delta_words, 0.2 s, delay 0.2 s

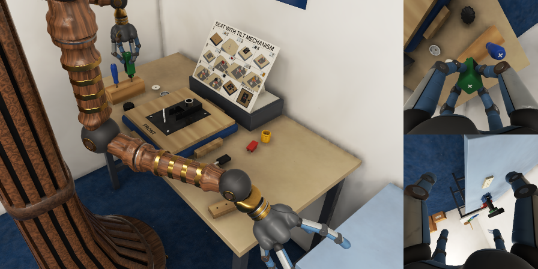R 263 829 510, 68 67 -31, 68 -73 -7, 195, tips 0 -110 179, 111 0 178, 0 109 179, -110 0 179. L -376 773 1571, 0 100 0, -75 1 -66, 36, tips 0 28 179, 29 3 179, 5 -27 179, -26 -4 177. Base. Camera 1772, -1 62 78, 100 2 0

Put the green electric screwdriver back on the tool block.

R left 19 down 6 away 54 tipnear 6 ccw 12 tipleft 7 close 21t500514500i485500501m500488500r514500500 L right 0 tipaway 0 open 1t500501500i501500500m500499500r499500500 B500500500
